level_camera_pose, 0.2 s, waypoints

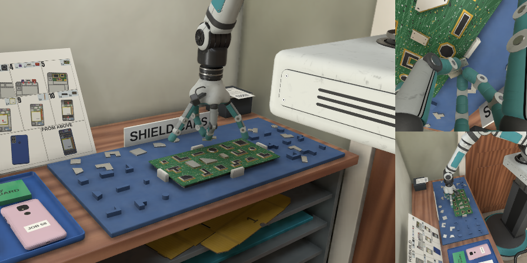R 45 410 1063, 0 100 0, -23 0 97, 12, tips 0 -14 146, 100 -33 140, 6 8 144, -9 15 147, -94 -31 143. Base. Camera 474, 2 36 93, 100 -5 0
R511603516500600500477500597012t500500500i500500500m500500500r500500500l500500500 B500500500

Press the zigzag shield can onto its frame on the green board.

R519603504500600500449500586000t500506497i499500501r502493496l504502502
